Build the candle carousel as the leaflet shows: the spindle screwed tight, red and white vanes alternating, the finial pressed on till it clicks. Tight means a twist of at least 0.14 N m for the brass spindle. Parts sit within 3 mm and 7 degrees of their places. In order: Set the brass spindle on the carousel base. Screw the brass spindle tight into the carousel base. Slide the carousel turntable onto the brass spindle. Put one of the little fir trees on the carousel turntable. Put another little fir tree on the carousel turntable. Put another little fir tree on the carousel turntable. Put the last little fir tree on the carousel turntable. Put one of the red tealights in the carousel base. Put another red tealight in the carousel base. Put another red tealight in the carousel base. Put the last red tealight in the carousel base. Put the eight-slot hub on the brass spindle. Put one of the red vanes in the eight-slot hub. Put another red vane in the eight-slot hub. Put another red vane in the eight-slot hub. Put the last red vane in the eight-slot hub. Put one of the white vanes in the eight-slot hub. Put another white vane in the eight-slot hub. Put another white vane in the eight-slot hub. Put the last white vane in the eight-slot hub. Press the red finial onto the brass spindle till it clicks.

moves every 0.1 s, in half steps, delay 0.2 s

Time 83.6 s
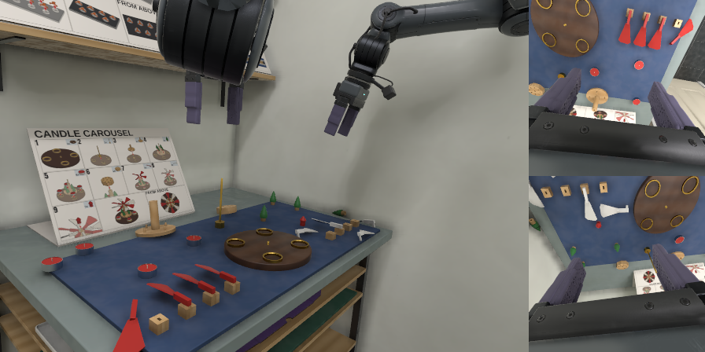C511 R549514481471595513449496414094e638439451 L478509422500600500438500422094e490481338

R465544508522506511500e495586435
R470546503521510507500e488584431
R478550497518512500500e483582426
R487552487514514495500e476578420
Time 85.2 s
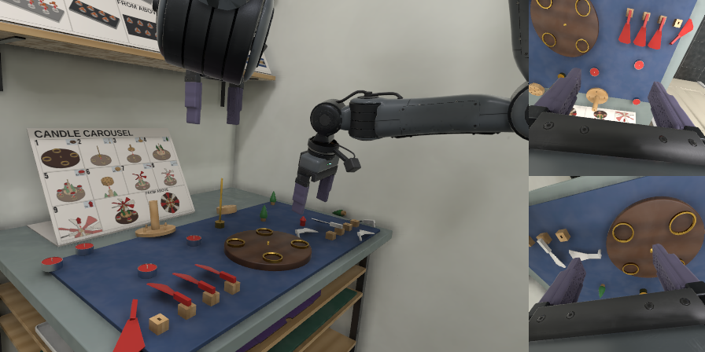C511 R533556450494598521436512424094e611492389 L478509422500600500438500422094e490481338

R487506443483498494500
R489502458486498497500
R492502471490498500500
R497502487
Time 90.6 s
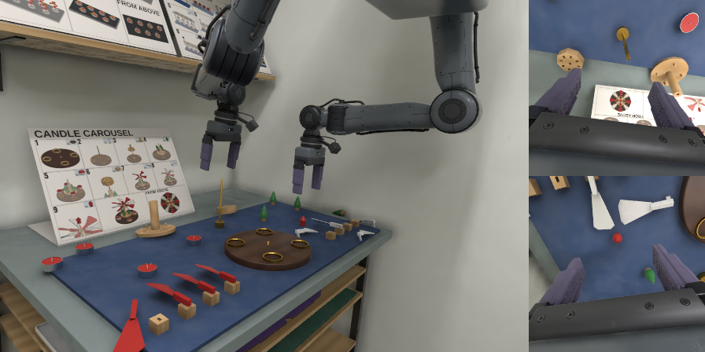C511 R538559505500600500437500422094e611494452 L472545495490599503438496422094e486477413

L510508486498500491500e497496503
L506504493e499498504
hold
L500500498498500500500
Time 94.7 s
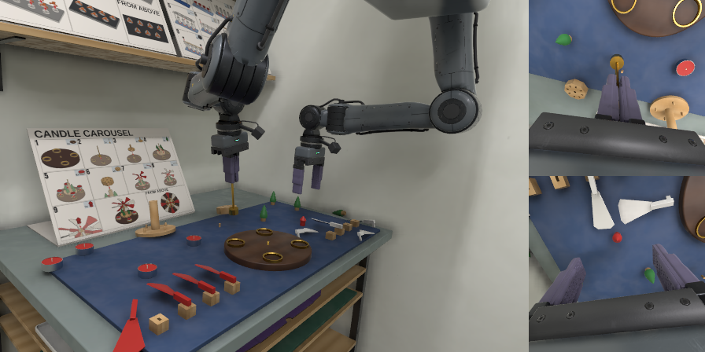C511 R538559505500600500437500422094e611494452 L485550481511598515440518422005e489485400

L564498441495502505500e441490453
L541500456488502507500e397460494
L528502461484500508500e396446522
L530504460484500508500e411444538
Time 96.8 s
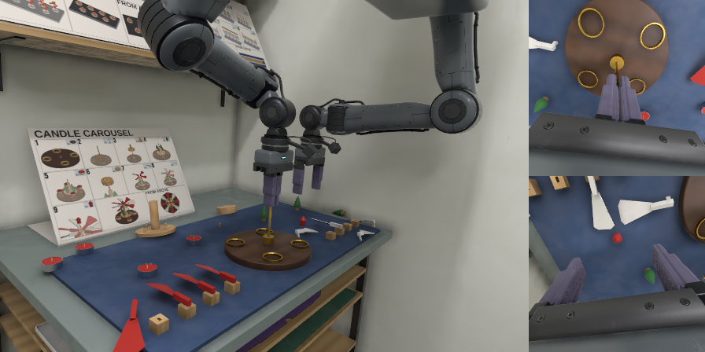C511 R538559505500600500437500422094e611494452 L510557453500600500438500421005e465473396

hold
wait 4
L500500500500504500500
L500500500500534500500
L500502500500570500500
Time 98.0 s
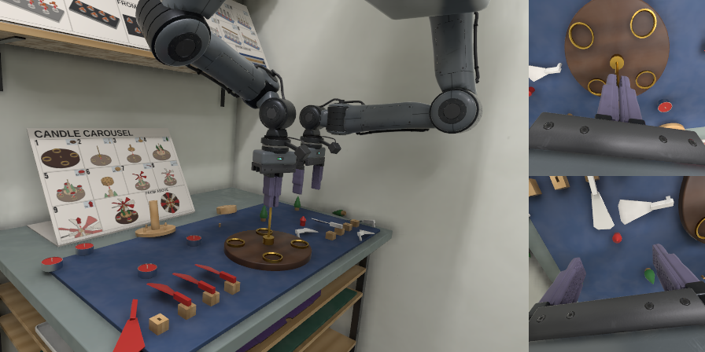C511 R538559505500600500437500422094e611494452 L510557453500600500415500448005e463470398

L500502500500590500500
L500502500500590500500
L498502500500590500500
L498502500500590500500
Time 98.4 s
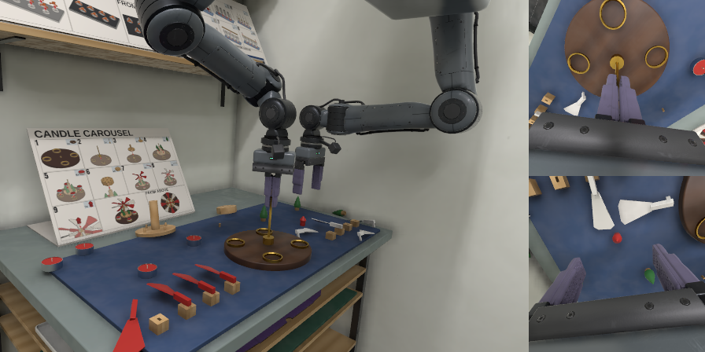C511 R538559505500600500437500422094e611494452 L510557453500600500403500524005e461465402

L498504500500590500500
L498502500500590500500
L498502500500590500500
L498502500500590500500
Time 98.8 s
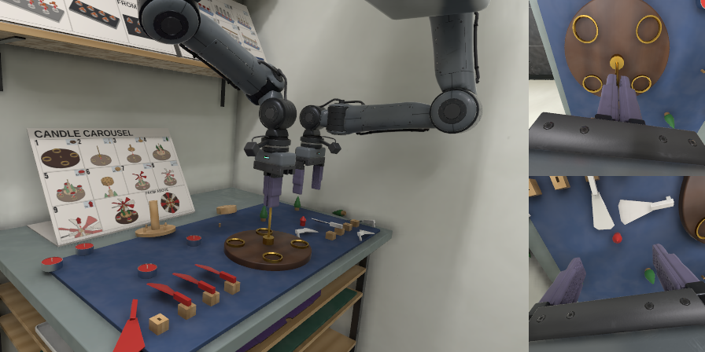C511 R538559505500600500437500422094e611494452 L510557453500600500441500581005e459460407

L498502500500590500500
L498502500500590500500
L498502501500590500500
L498502501500590500500
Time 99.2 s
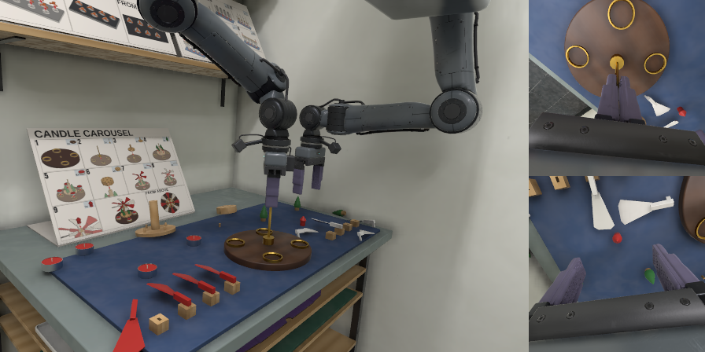C511 R538559505500600500437500422094e611494452 L510557452500600500506500600005e458454411

L498502501502592500500
L498502501502590500500
L500502502500590500500
L500502502500590500500
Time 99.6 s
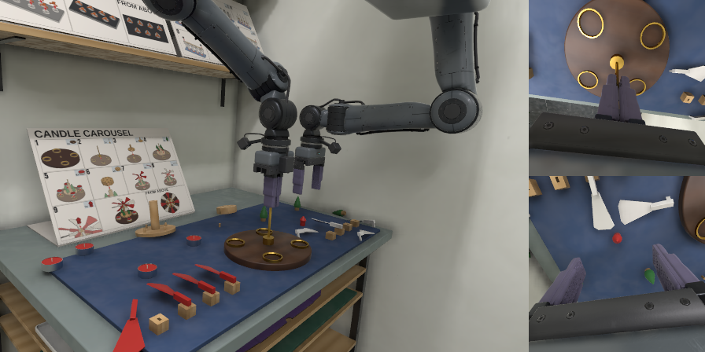C511 R538559505500600500437500422094e611494452 L510557452500600500569500572005e458448417

L500502502502590500500
L500502502502586500500
L500502502500556500500
hold
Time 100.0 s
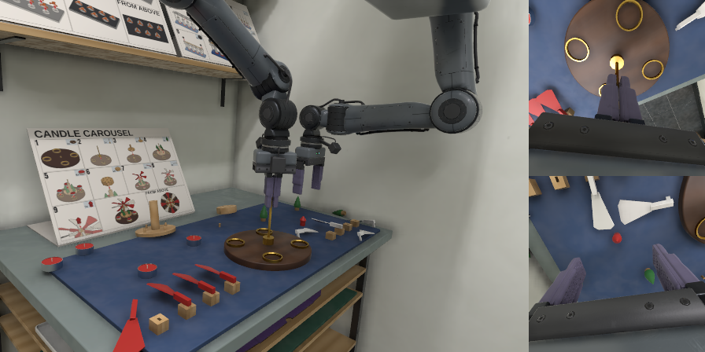C511 R538559505500600500437500422094e611494452 L510557452500600500599500511005e459441423

hold
L500500500500500500500
hold
hold
hold
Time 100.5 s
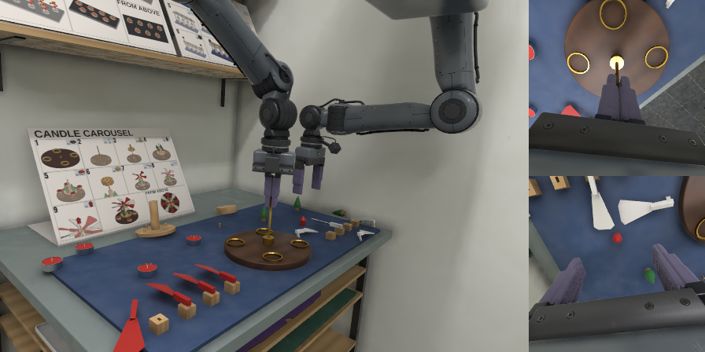C511 R538559505500600500437500422094e611494452 L510557452500600500599500486005e460439425

L500500500500500500513
hold
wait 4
L500500500500498500500
L501500502500466500500e490530473
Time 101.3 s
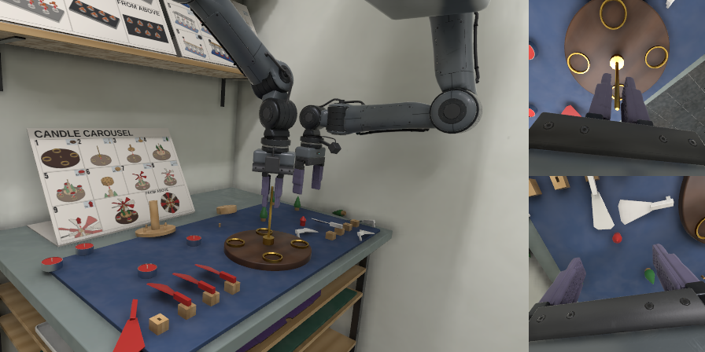C511 R538559505500600500437500422094e611494452 L510557452500600500599500486018e460439425

L500502502500422500500
L499504498500398500500
L500502500500392500500
L500500500500392500500
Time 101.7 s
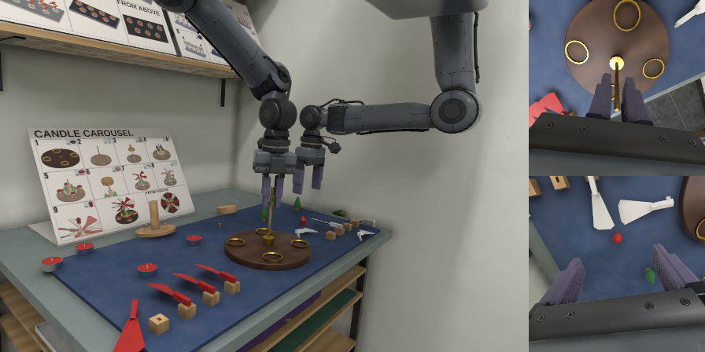C511 R538559505500600500437500422094e611494452 L510557452500600500597500525018e458445420

L500500500500392500500
L500500500500390500500
L500500500500390500500e505526479
L500502500500392500500
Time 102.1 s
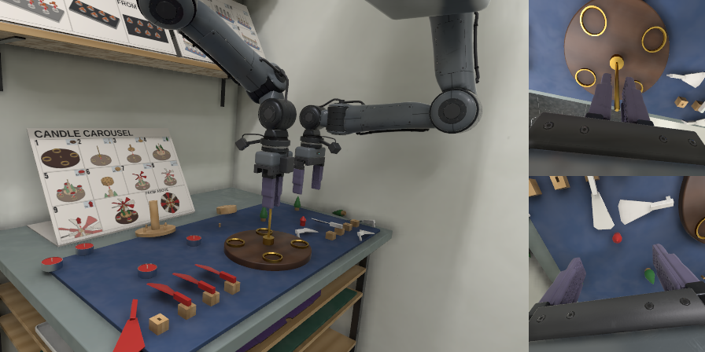C511 R538559505500600500437500422094e611494452 L510557452501600500546500589018e457454412

L500500502500392500500
L500500500498392500500e510530478
L500500500498392500500
L500500500500392500500
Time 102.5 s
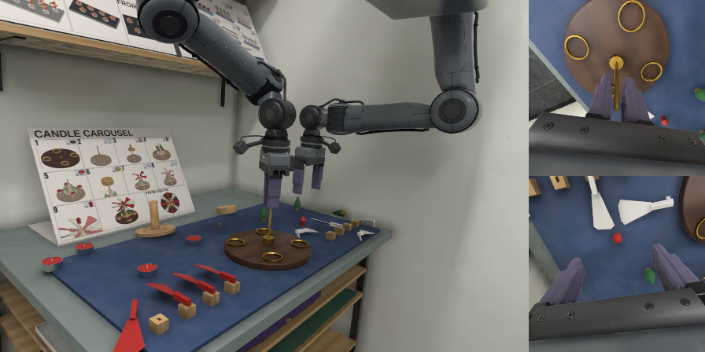C511 R538559505500600500437500422094e611494452 L510557453501600500464500593018e459461406

L500502498500392502500
L500502500500392502500e512518486
L500500502500392500500e500500500
L498500501500392500500e495492505
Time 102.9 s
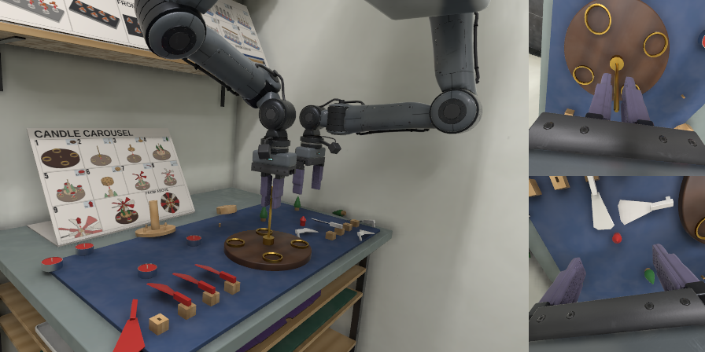C511 R538559505500600500437500422094e611494452 L510558452500600500407500536018e462468400

L500500500500392500500e500500500
L502498500500392500500
L502500499500392500500
L500500498500424500500
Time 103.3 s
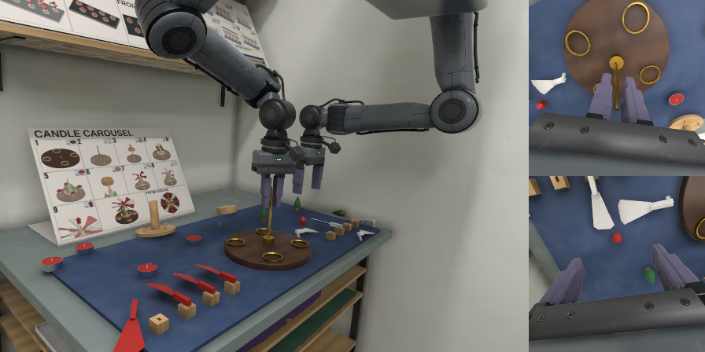C511 R538559505500600500437500422094e611494452 L509557453500600500410500456018e462468400

L500500500500470500500
hold
L500500500500500500482
hold
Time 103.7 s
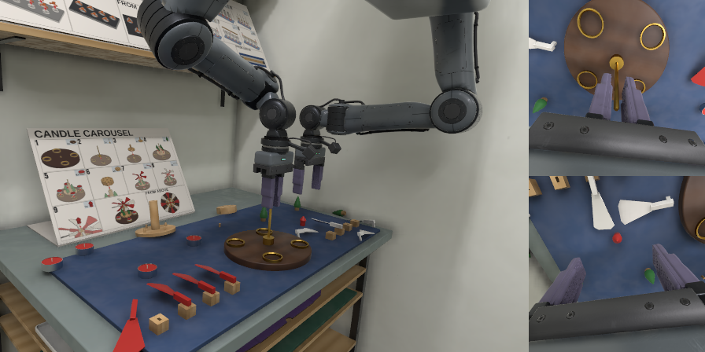C511 R538559505500600500437500422094e611494452 L510557453500600500439500421018e465472397

L500500500
hold
hold
hold
hold
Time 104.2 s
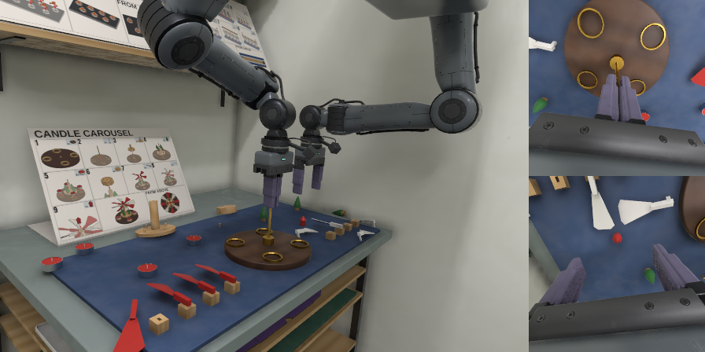C511 R538559505500600500437500422094e611494452 L510557453500600500439500421006e465472397

hold
L500502500500512500500
L500502500500546500500
L500504500500578500500
L500504500500590500500
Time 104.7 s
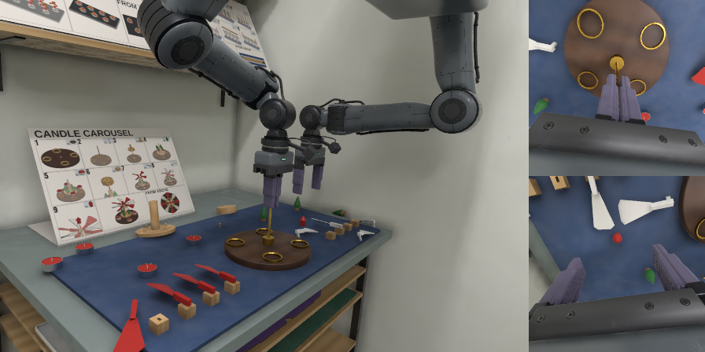C511 R538559505500600500437500422094e611494452 L510557453500600500436500423005e465472397

L500502500500590500500
L500502500500592500500
L500504500500592500500
L500504500500590500500
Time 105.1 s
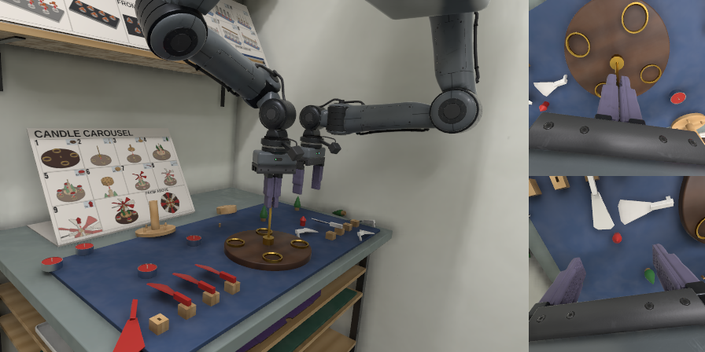C511 R538559505500600500437500422094e611494452 L510557453500600500403500476005e462468400

L500504500500590500500
L500502500500592500500
L500502500500592500500
L500504500500592500500
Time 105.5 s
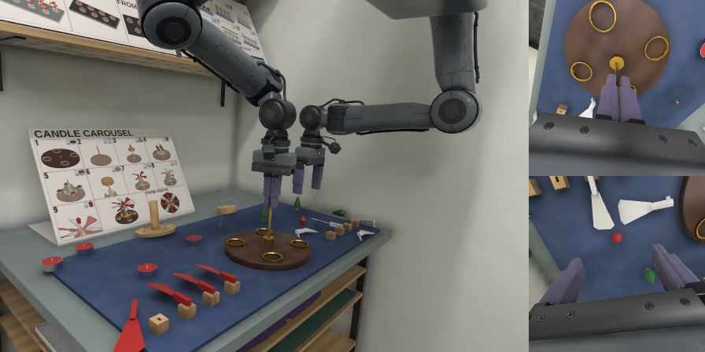C511 R538559505500600500437500422094e611494452 L510558453500600500410500544005e460463404

L500504500500590500500
L498504500500590500500
L498502500500592500500
L500502500500590500500
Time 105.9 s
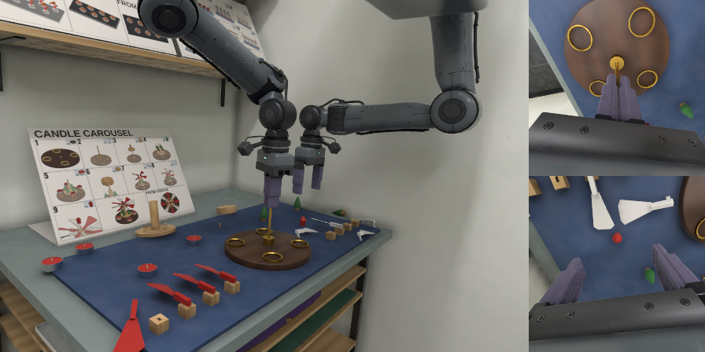C511 R538559505500600500437500422094e611494452 L510558453500600500460500592005e458457409

L500502500500590500500
L500504500500592500500
L500504502500592500500
L500504502500590500500
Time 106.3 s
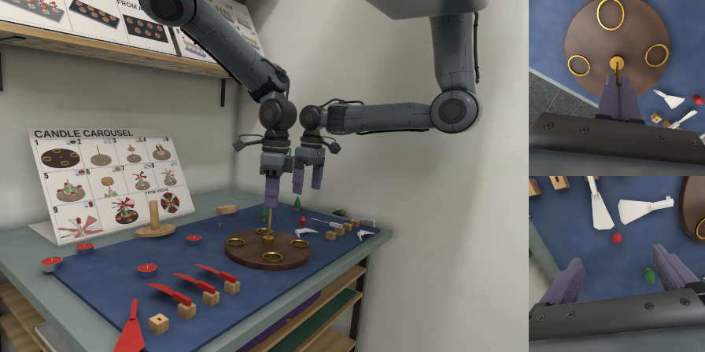C511 R538559505500600500437500422094e611494452 L510558452500600500528500596005e458451414

L500502502500590500500
L500502502500590500500
L500502502500590500500
L500504502500590500500
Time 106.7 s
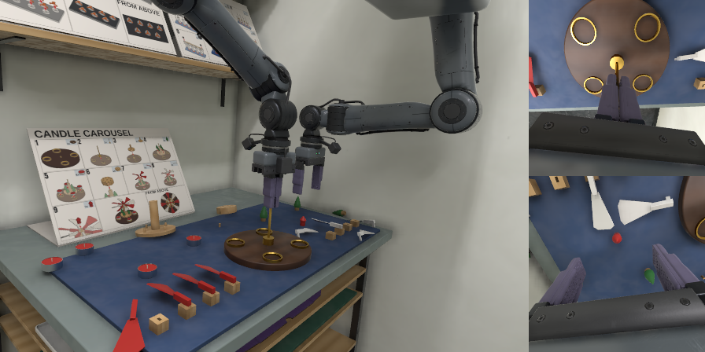C511 R538559505500600500437500422094e611494452 L510558452500600500584500555005e458445420

L500504502500580500500
L500502502500544500500
hold
hold
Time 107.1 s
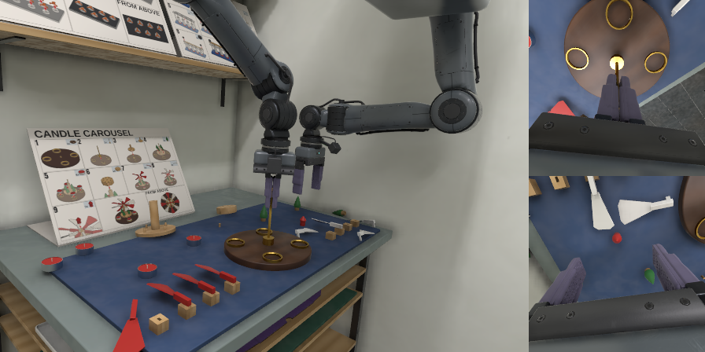C511 R538559505500600500437500422094e611494452 L510558452500600500600500492005e461438426

L500500500500500500500
hold
hold
hold
L500500500500500500513
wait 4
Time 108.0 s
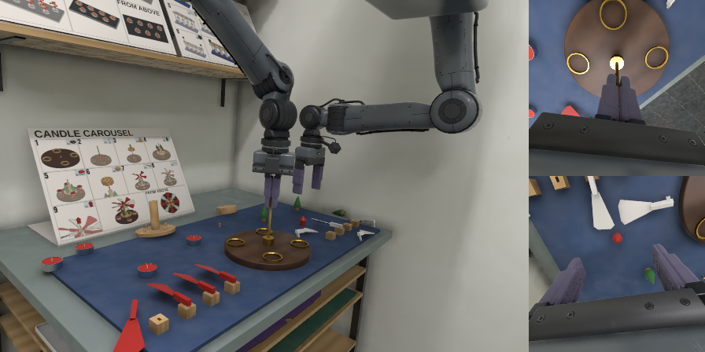C511 R538559505500600500437500422094e611494452 L510558452500600500599500486005e461438427

hold
L500500500500492500500
L500502502500452500500e486538466
L500502502500412500500
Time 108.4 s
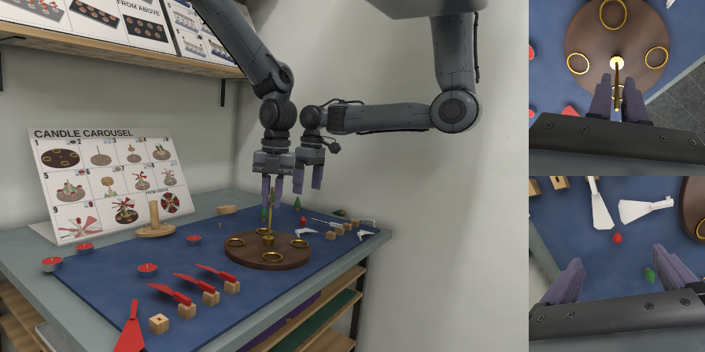C511 R538559505500600500437500422094e611494452 L510558452500600500599500486018e461438427

L499502498500396500500
L500502500500392500500
L500502500500392500500
L500500500500392500500
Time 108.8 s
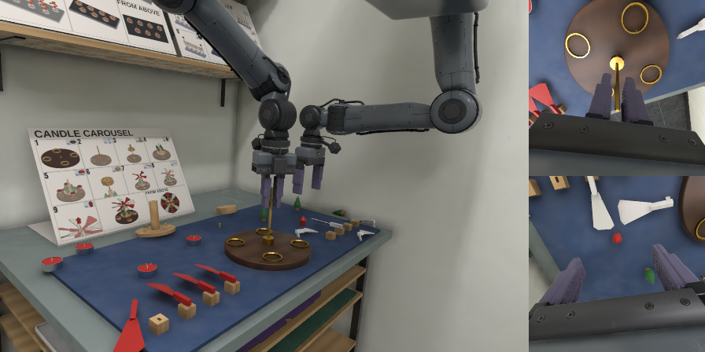C511 R538559505500600500437500422094e611494452 L510558453500600500591500541018e458446419

L500500500500392500500
L500502500500392500500e506528477
L502500500500392500500e506522483
L502500500500392500500
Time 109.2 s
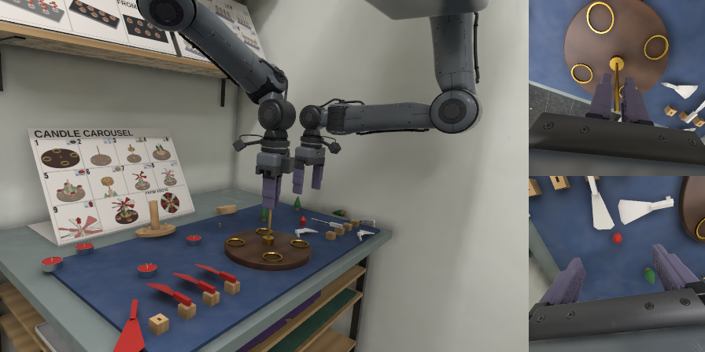C511 R538559505500600500437500422094e611494452 L509558453500600500530500595018e458456410

L500500498498392500500
L500500500498390500500e512530476
L500500502500392500500
L500500500500392500500
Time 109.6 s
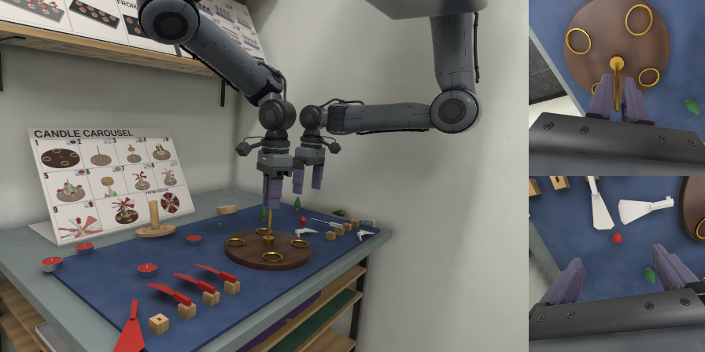C511 R538559505500600500437500422094e611494452 L510558452501600500450500587018e459462405

L500502498500392500500e513526480
L500502500500392502500e508512492
L500500502500392500500e502504499
L501498502500392500500
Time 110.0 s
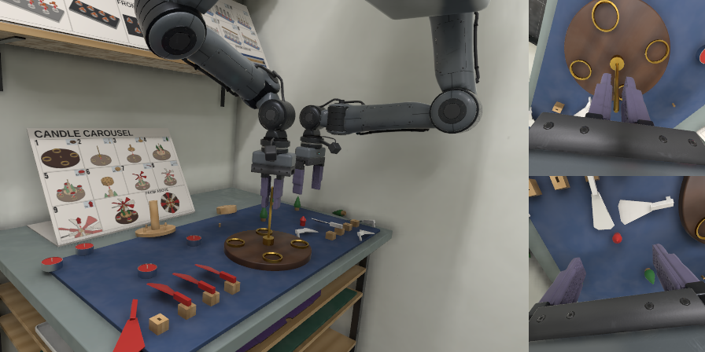C511 R538559505500600500437500422094e611494452 L510558452501600500402501521018e462468399

L500500500500390500500e514522483
L500502498500398500500
L499500498500438500500
L500500500
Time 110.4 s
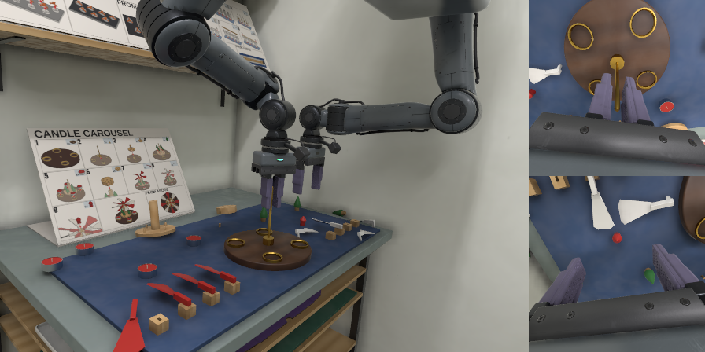C511 R538559505500600500437500422094e611494452 L510558453500600500419500441018e464471397

L500500502500498500500
L500500500500500500482
hold
L500500500
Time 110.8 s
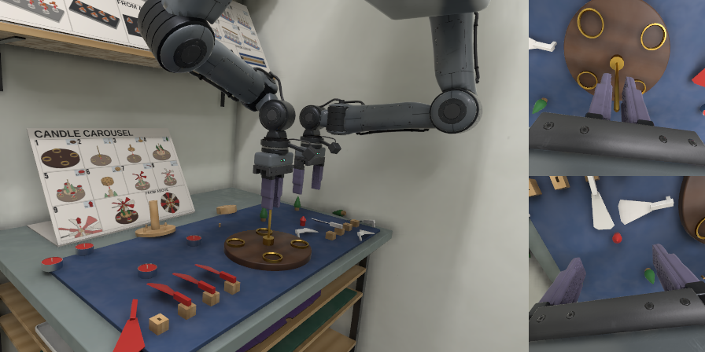C511 R538559505500600500437500422094e611494452 L510558453500600500439500421018e466473396

hold
hold
hold
hold
hold
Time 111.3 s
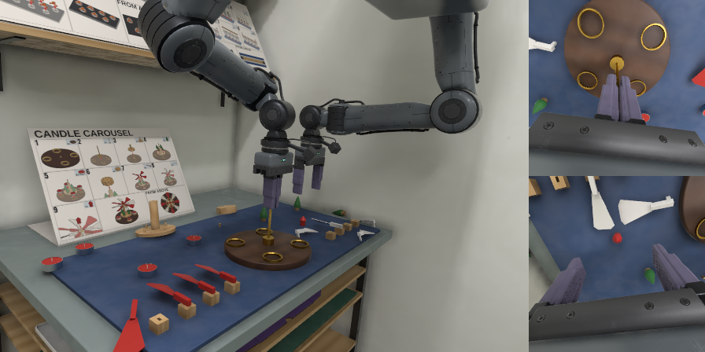C511 R538559505500600500437500422094e611494452 L510558453500600500439500421006e466473396

L500500500500522500500
L500502500500558500500
L500504500500582500500
L500504500500590500500
L500504500500590500500
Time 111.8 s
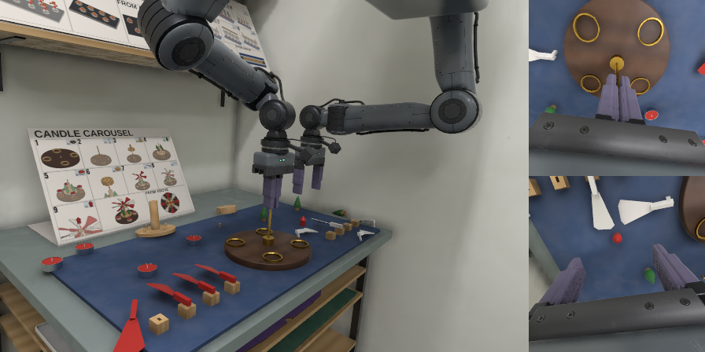C511 R538559505500600500437500422094e611494452 L510558453500600500423500436005e465472397

L500504500500590500500
L500504500500590500500
L500502500500592500500
L500502500500592500500
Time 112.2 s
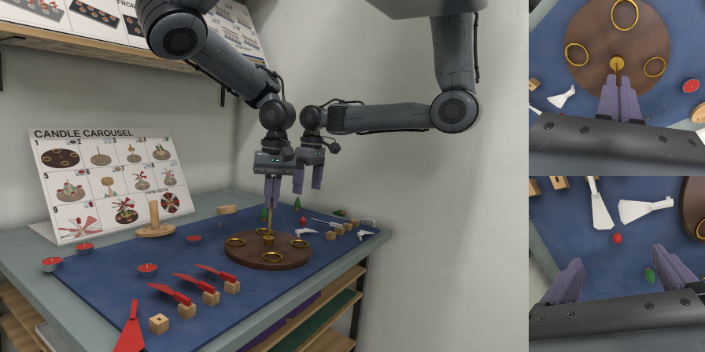C511 R538559505500600500437500422094e611494452 L510558453500600500400500499005e462467401

L500504500500590500500
L500504500500590500500
L500502500500590500500
L500502500500590500500
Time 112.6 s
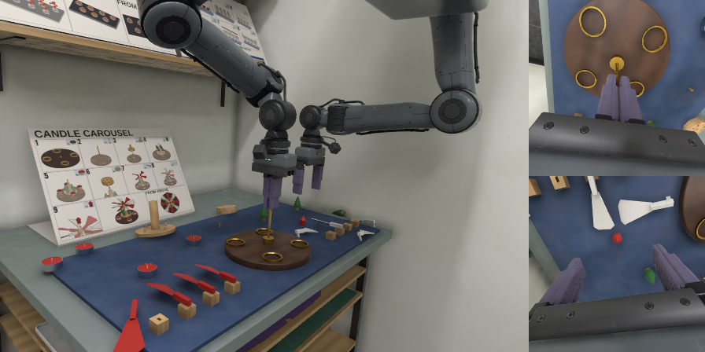C511 R538559505500600500437500422094e611494452 L510558453500600500423500564005e460462405

L500504500500592500500
L500504500500590500500
L500504500500590500500
L500502500500590500500
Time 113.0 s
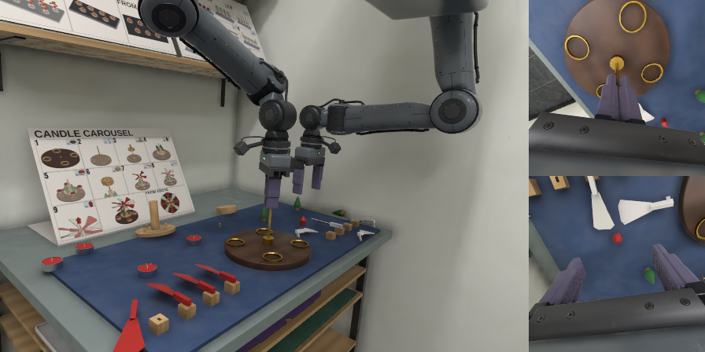C511 R538559505500600500437500422094e611494452 L510558453500600500482500598005e458457410

L500502500500590500500
L500504500500590500500
L500504500500590500500
L500502500500590500500
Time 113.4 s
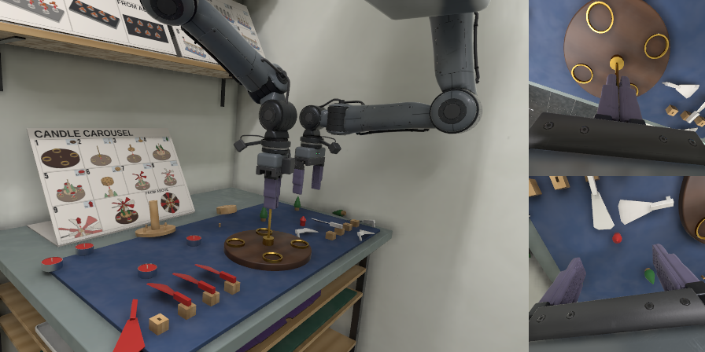C511 R538559505500600500437500422094e611494452 L510558452500600500549500587005e458451415

L500502502500590500500
L500504502500592500500
L500504502500592500500
L500502500500568500500
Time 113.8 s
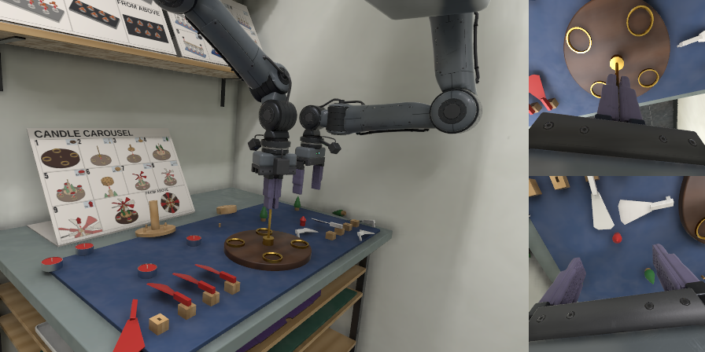C511 R538559505500600500437500422094e611494452 L510558452500600500594500535005e459444421

L500502500500532500500
hold
hold
L500502502500498500513
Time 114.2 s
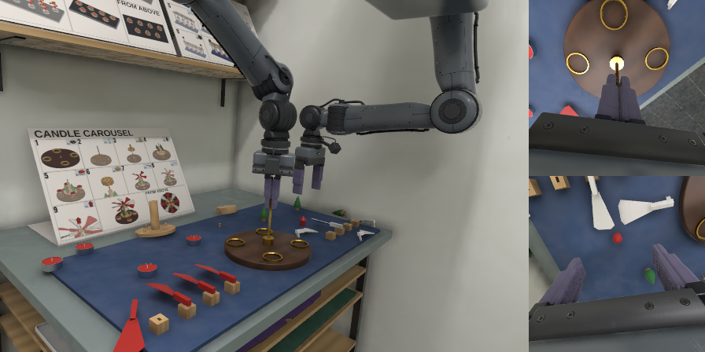C511 R538559505500600500437500422094e611494452 L510558452500600500599500486005e460439426

hold
hold
hold
hold
hold
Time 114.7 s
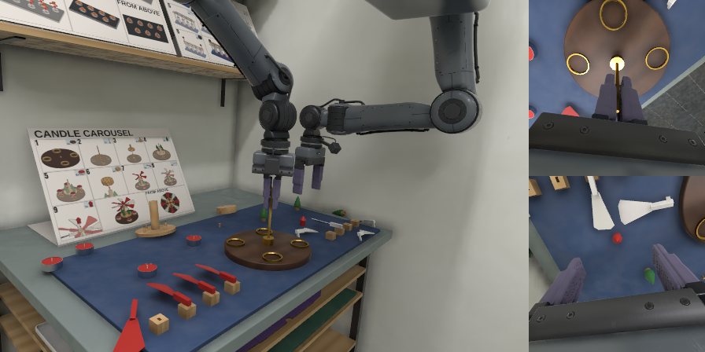C511 R538559505500600500437500422094e611494452 L509558453500600500599500486016e461439426

L502500499500492500500
L502500500500454500500e487534468
L500500500500412500500
L497502497500394500500
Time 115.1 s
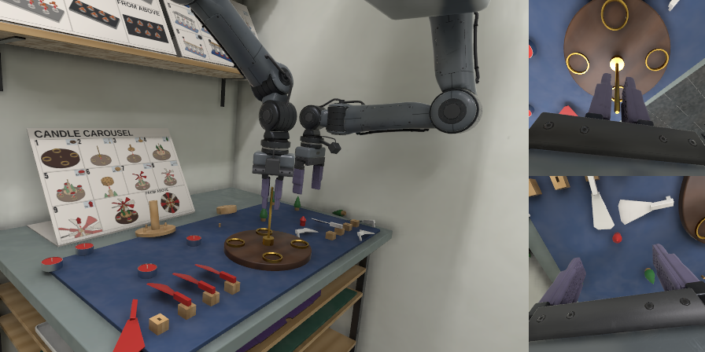C511 R538559505500600500437500422094e611494452 L510558453500600500600500494018e461440425

L500502500500392500500
L500502500500392500500
L500500500500392500500
L500500500500392500500e503532472
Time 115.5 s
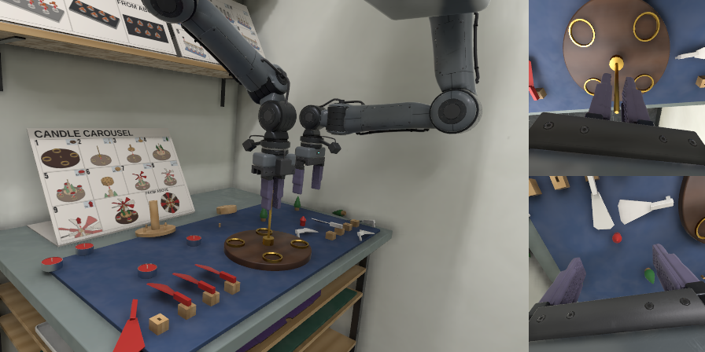C511 R538559505500600500437500422094e611494452 L510559453500600500574500567018e458450416

L500500500500392500500
L500500500500392500500e507524479
L500500500498392500500
L500500502498392500500
